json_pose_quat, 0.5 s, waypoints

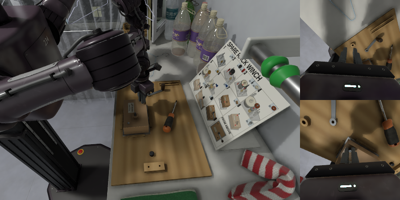R 421 68 80, 0 0 -100, 60 -80 0, 8. L 415 272 155, 0 0 -100, 76 -65 0, 19. Base. Camera 411 -460 626, 6 69 -72, 100 -9 0
{"right": {"position": [0.421, 0.068, 0.080], "rotation": [0.000, -0.949, -0.316, -0.001], "gripper": 0.008}, "left": {"position": [0.415, 0.272, 0.155], "rotation": [0.001, 0.907, 0.421, 0.000], "gripper": 0.019}, "base": [0.000, 0.000, 0.000]}

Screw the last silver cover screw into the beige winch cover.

{"right": {"position": [0.419, 0.068, 0.080], "rotation": [-0.002, -0.965, 0.261, 0.002], "gripper": 0.000}, "left": {"position": [0.415, 0.271, 0.155], "rotation": [0.000, 0.907, 0.421, 0.001]}}
